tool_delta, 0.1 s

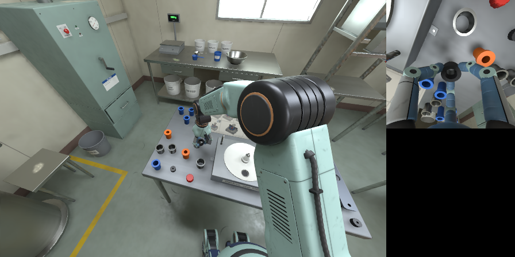R 43 597 427, 0 100 1, -98 0 20, 32, tips 0 -23 145, 22 12 146, -21 12 145. Base. Camera 706, 0 75 66, 100 0 0

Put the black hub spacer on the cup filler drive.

R517453481500501501486t500524488i470483481m529483481 B500500500
